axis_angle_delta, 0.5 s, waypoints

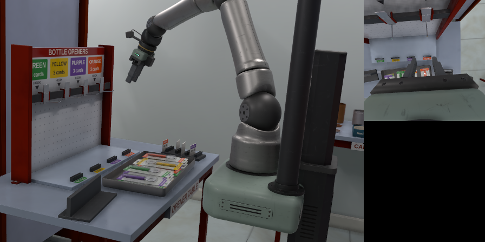R 588 -300 1095, 40 0 -92, 3 -100 1, 41. Base. Camera -153 1233 1279, 32 -93 -19, -94 -34 7

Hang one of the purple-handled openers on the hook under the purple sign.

position: -19.9 4.9 -3.1; rotation: -0.02 0.71 0.70 5.5
base: 0.0 0.0 0.0
